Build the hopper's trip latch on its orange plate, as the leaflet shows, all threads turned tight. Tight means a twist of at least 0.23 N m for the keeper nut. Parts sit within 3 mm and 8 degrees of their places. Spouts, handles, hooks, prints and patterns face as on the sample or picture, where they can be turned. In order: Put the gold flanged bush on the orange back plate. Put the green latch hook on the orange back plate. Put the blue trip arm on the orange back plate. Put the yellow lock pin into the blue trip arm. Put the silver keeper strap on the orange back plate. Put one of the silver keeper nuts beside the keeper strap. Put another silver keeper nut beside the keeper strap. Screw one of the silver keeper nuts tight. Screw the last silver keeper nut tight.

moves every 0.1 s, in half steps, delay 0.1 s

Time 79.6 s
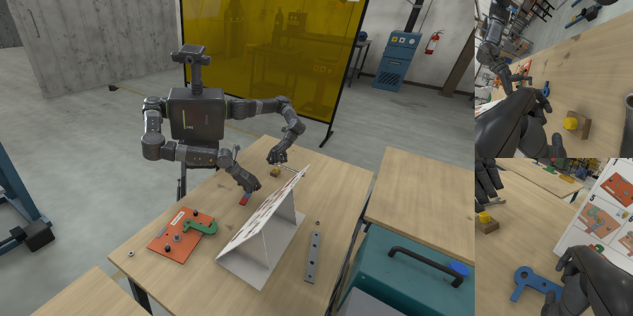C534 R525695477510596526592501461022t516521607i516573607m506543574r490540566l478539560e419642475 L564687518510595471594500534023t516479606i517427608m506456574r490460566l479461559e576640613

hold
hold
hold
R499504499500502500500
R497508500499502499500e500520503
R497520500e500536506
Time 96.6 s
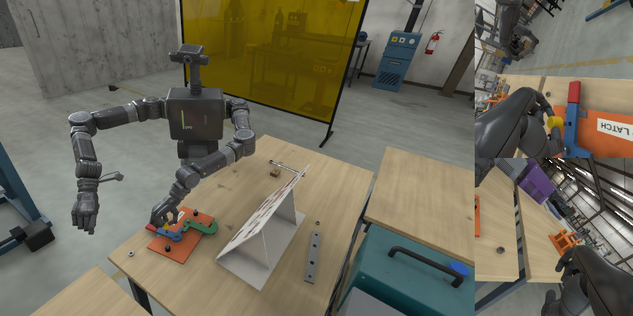C534 R384681394497593462540466415020t516522607i517572608m506544574r490540566l479539560e337632500 L443690409511595471594500534008t517470607i518438608m506455563r490457556l478458551e517635484

L503514503
L503516503
L502512504
L500506503
hold
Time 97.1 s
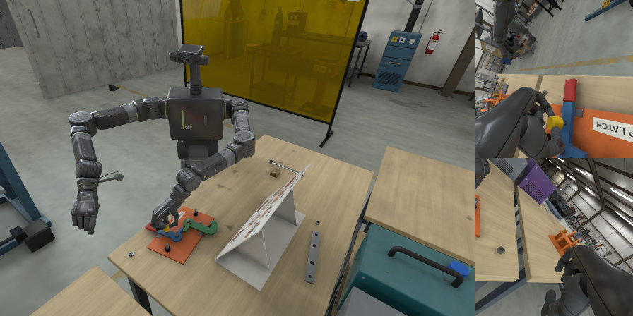C534 R384681394497593462540466415020t516522607i517572608m506544574r490540566l479539560e337632500 L443694410511595471594500534008t517470607i518438608m506455563r490457556l478458551e517637484

hold
L503496503
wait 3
L503498503
L503502503
L503508503
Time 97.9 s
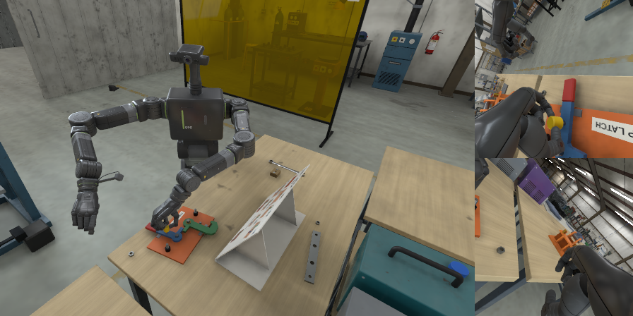C534 R384681394497593462540466415020t516522607i517572608m506544574r490540566l479539560e337632500 L443694410511595471594500534008t517470607i518438608m506455563r490457556l478458551e517638484

L503512503
L501514501
L501510501
hold
L503500503
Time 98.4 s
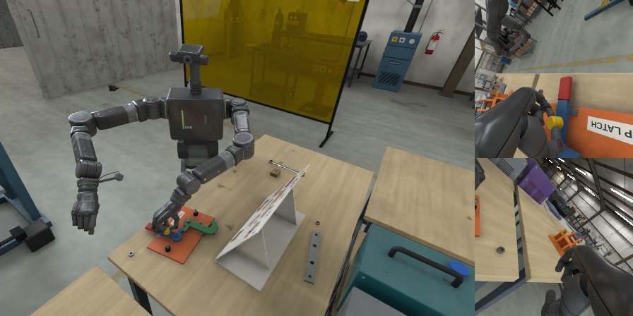C534 R384681394497593462540466415020t516522607i517572608m506544574r490540566l479539560e337632500 L443698410511595471594500534008t517470607i518438608m506455563r490457556l478458551e516639484

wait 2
Lt500497499i501505498
L503496503t500500501i500501500
L503492503t500501500i500499500
L503484503t500502500i500498500e501486499
L510464509499498501500t500503500i500498499e517472499
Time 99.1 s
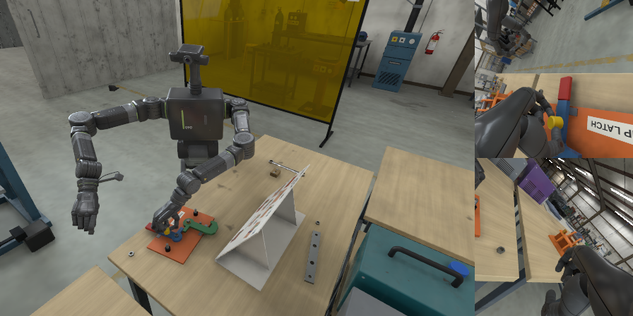C534 R384681394497593462540466415020t516522607i517572608m506544574r490540566l479539560e337632500 L443697410511595471594499534010t517471607i518437609m506455563r490457556l478458551e517638484

L524446521t500503500i500497499e538464502
L546442541499494504500t499507499i499492499m500501504r500501504l501502502e576458511
L566450559497490506500t499504500i499494500m500502507l500501502e597456520
L576468568497490506500t499503500m500501509r500502507l500501504
L580482572497490506500l500501503
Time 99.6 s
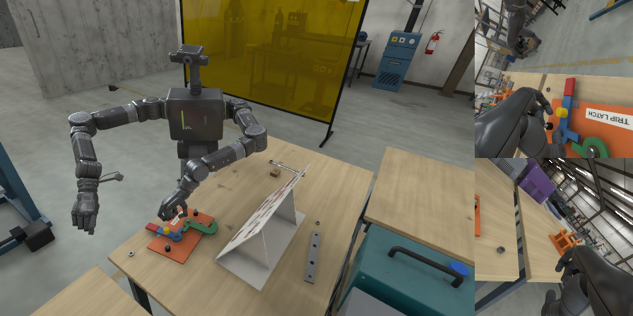C534 R384681394497593462540466415020t516522607i517572608m506544574r490540566l479539560e337632500 L454685419510595470592503539019t517477607i517429608m507457568r490458559l478459553e538627488

L583496572497490506500m500499504r500500503l501503504
L582496571497490506500r500500502l501502503
L583500569497488506500m500500502r500500502l501501503
L583500569497488506500e584504565
L584500568499490507500r500500502e580504572
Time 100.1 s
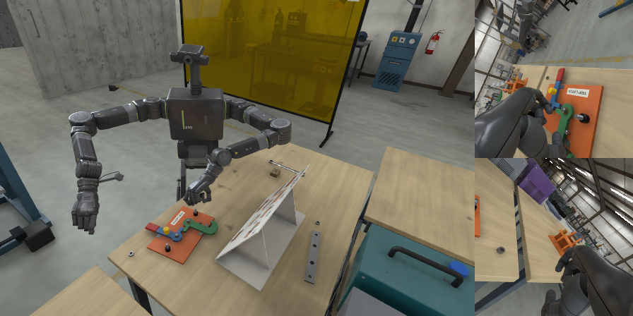C534 R384681394497593462540466415020t516522607i517572608m506544574r490540566l479539560e337632500 L476684438507594467587510548020t516478607i517429608m506456574r490459565l479462558e564627504

L586498566499490507500r500501501l500500501e578508581
L586500566497488506500e576512589
L587498565497488506500e571508598
L588500563497490506500
L588498560497490506500
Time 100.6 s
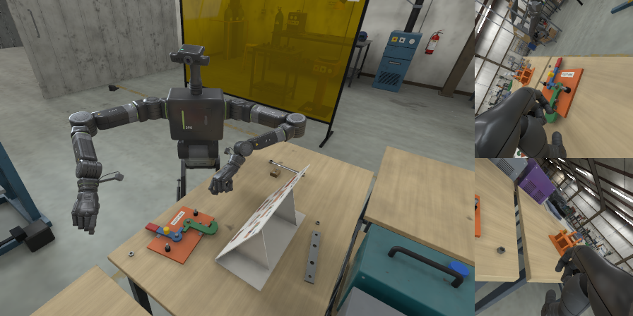C534 R384681394497593462540467415020t516522607i517572608m506544574r490540566l479539560e337633500 L499684455505594465581517556020t516478607i517429608m506457574r490460566l479462559e584630530

L587500559499490507500
L588500557500490506500
L589500556500488503500
L592498553500488503500
L592498550502490504500
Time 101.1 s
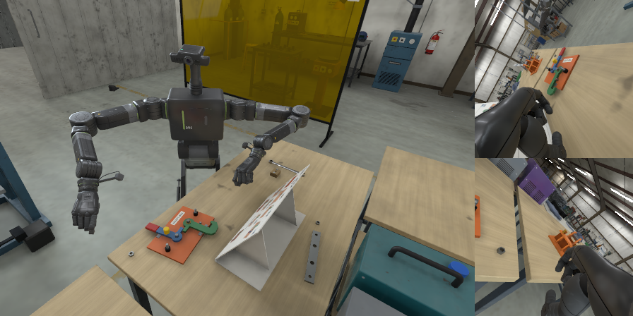C534 R384681394497593462540466415020t516522607i517572608m506544574r490540566l479539560e337633500 L523684471504593464574522564020t516478607i517429608m506457574r490460566l479462559e592632563

L595498547502490504500
L594498542502488504500
L597500539503488503500
L598498531504490501500e484510572
L601498526503490503500
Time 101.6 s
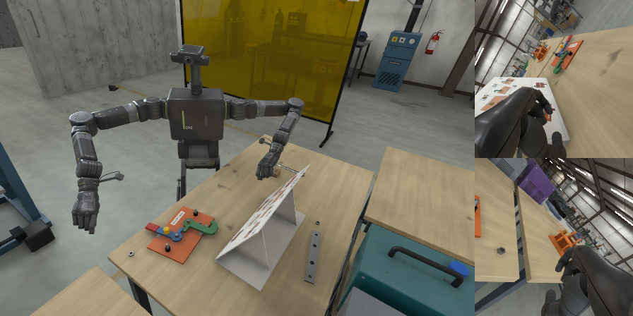C534 R384680394497593462540466415020t516522607i517572608m506544574r490540566l479539560e337632500 L549684483504594466566523572020t516478607i517429608m506457574r490460566l479462559e588634589

L603498517504488504500
L604502510504488504500
L603500493503488503500
L602498479504488501500
L593498459504490501500
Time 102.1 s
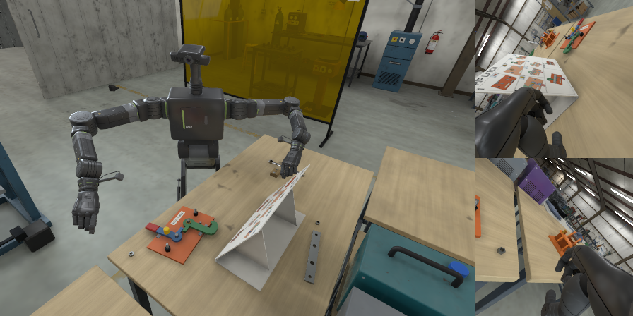C534 R385680394497593462540466415020t516522607i517572608m506544574r490540566l479539560e337632500 L577684485504595469556523579020t516478607i517429608m506457574r490460566l479462559e587635593

L586498443503488503500
L574498429503488503500
L563498417501488501500
L550500408503488500500
L539506403503488500500
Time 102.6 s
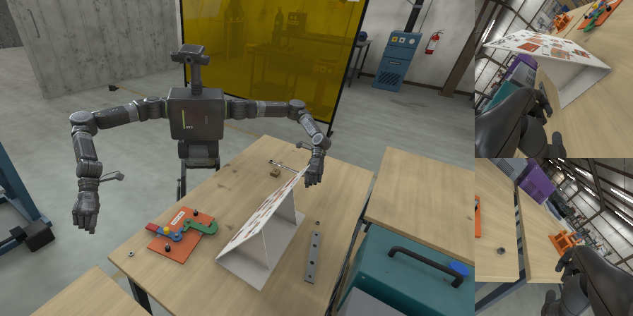C534 R385680394497593462540466415020t516522607i517572608m506544574r490540566l479539560e337632500 L598684467504596472547523585020t516478607i517429608m506457574r490460566l479462559e591632571

L528518399501486501500
L521528398501486501500e491492384
L516530401503488500500e481496386
L509524412500490500500e476502398
L502516440500492500500e479506433
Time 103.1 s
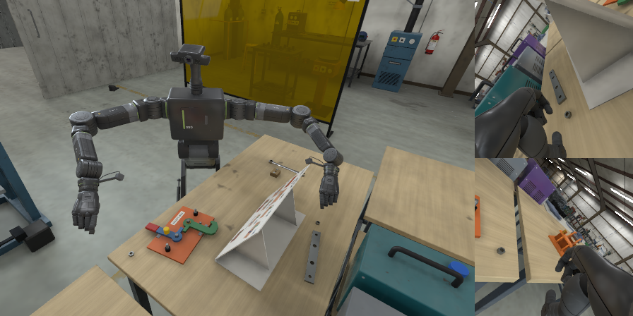C534 R385681394497593462540467415020t516522607i517572608m506544574r490540566l479539560e337632500 L605690441505597475537521590020t516478607i517429608m506457574r490460566l479462559e588631541

R497496503500500500500 L501504469
L501498490
R499496504
hold
hold
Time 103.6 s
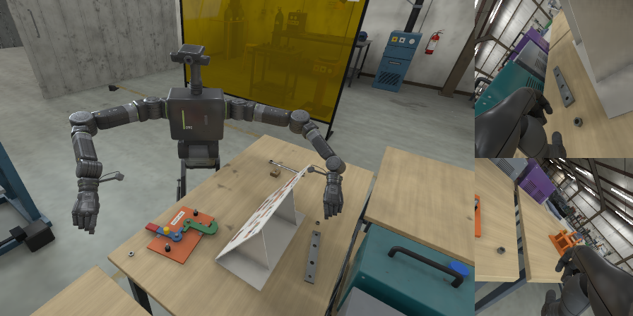C534 R385680394497593462540467415020t516522607i517572608m506544574r490540566l479539560e337632500 L606692434506597476535521591020t516478607i517429608m506457574r490460566l479462559e586632537

hold
hold
L496496502
L494496500
hold
hold
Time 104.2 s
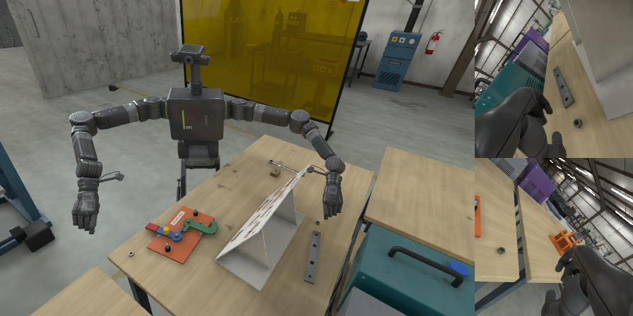C534 R385680394497593463540467415020t516522607i517572608m506544574r490540566l479539560e337632500 L605692434506597476535521591020t516478607i517429608m506457574r490460566l479462559e586632537

hold
Lt504498501i500497501m500500501
Lt526485503i499480507m499501515r500500505l500500502
Lt544466496i501459507m497471545r498490535l499499515
Lt546448482i506440493m497419544r493448554l493477541
Lt524440469i507448482m499398515r493404531l483435537
Lt499448468i509470483m501421487r495410502l481422513
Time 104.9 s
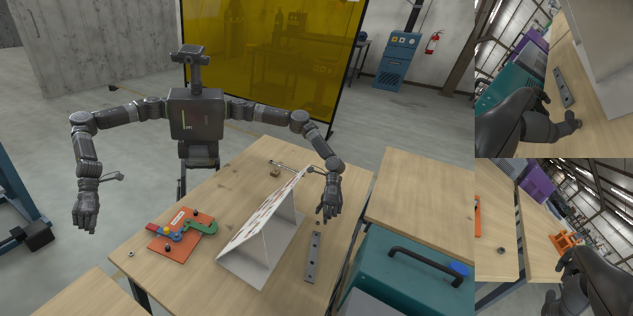C534 R385680394497593463540467415020t516522607i517572608m506544574r490540566l479539560e337632500 L605692434506597476535521591032t566439601i519376612m503408627r486435615l477454589e586632537

Li506490491r498443478l486439487
Lt495489492i504499499m500492494l496474484
Lt495503506i502508508m500523514r500504502l500494494
Lt492511514i502515513m500580512r503554520l503521513
Lt482517518i502526519m501604473r507597497l512565510
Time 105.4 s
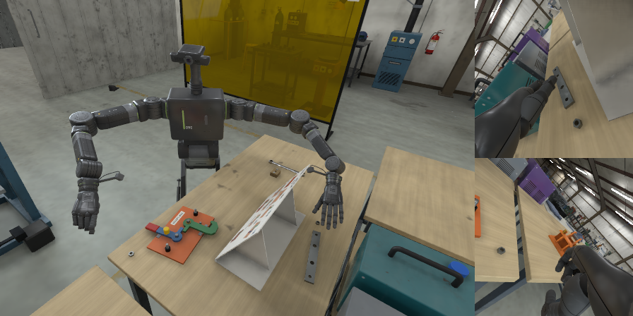C534 R385680394497593462540467415020t516522607i517572608m506544574r490540566l479539560e337632500 L605692434506597476535521591022t560401578i527362603m504366618r483363605l460381589e586632537

Lt475518514i502520513m501579445r507591455l517580478
Lm501532448r509551441l513558454
Lt488505502i500508504m500504477r503511462l508521460
Lt497502500i500506503m500500493r499500486l503501483
Lt499502500m500499495r499499494l501499495
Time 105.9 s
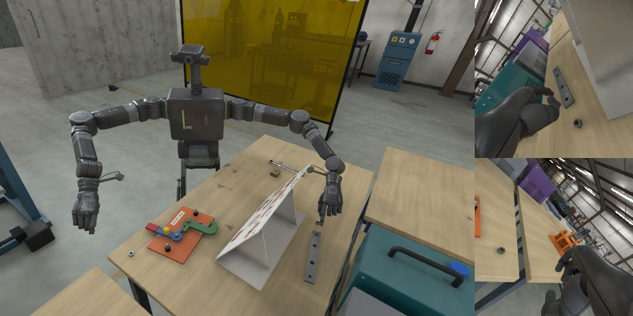C534 R385680394497593462540467415020t516522607i517572608m506544574r490540566l479539560e337632500 L605692434506597476535521591000t533420595i529387620m505461569r491463563l478464559e586632537

L496498502l501499496
L493502499t500502500m500499497
L488510495
L483520492
L484528494
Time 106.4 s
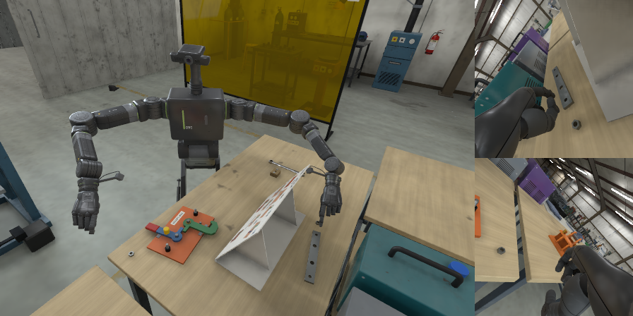C534 R385680394497593462540467415020t516522607i517572608m506544574r490540566l479539560e337632500 L604694433506597476535521591000t533422594i529390622m505460564r490463558l478463555e586633536

L491532498
L497530500
L500528503e497522495
L499522501500500500500e497522495
L499514501e497518497
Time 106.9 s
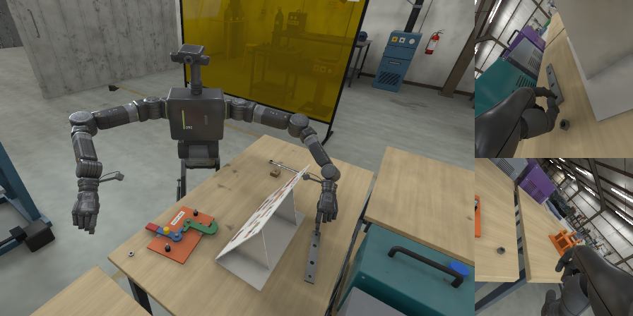C534 R385680394497593462540467415020t516522607i517572608m506544574r490540566l479539560e337632500 L602703432506597476535521591000t533422594i529390622m505460564r490463558l478463555e585638534

L499506501e499512499
Le500506497
hold
Li500503501
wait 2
L502500504i499504501
L506500505
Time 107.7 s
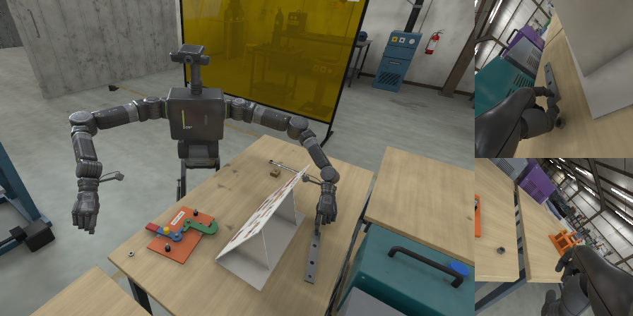C534 R384681394497593463540467415020t516522607i517572608m506544574r490540566l479539560e337632500 L602704432505597475535521591000t533422594i529388621m505460564r490463558l478463555e585639534

L515500508
L528498511i500505502
L539498516
L550500526
L559500536i499506503e500520506
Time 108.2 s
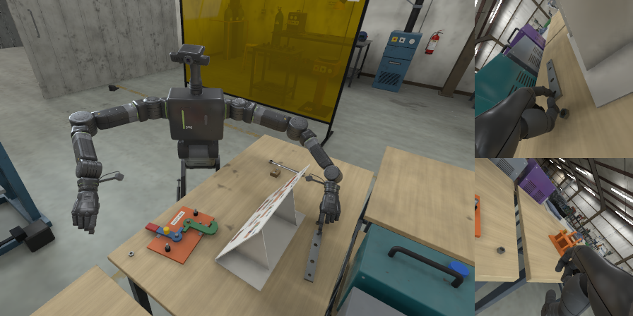C534 R384680394497593462540467415020t516522607i517572608m506544574r490540566l479539560e337632500 L609704434505597475535521591000t533422594i529388620m505460564r490463558l478463555e585641534

L562502550e504520517
L559498560501498499500i500501500
L550494567500494500500i500499499
L547496574500490500500i500497499
L543496578500488500500i500497499
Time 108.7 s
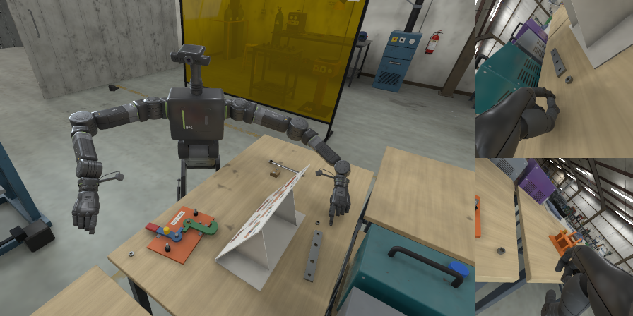C534 R385680394497593462540467415020t516522607i517572608m506544574r490540566l479539560e337632500 L624704449506597476532521592000t533422594i529393622m505460564r490463558l478463555e588642544

L538496577500486500500
L537496579500486500500
L535496577500486500500
L537496579500486500500
L534498579500486500500
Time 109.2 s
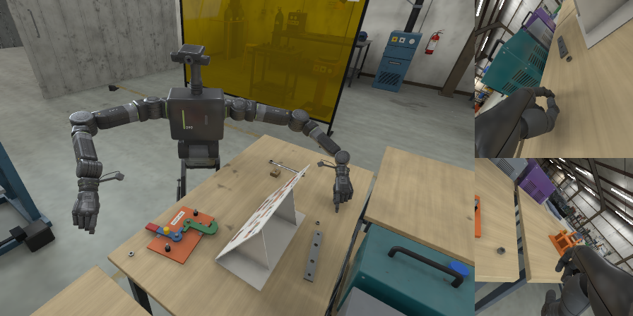C534 R385680394497593462540467415020t516522607i517572608m506544574r490540566l479539560e337632500 L635704470509597477520521596000t533422594i529390621m505460564r490463558l478463555e591637561

L532498575500486500500
L531496571500486500500
L528496565500486500500
L520498556500486500500
L514498542501486499500
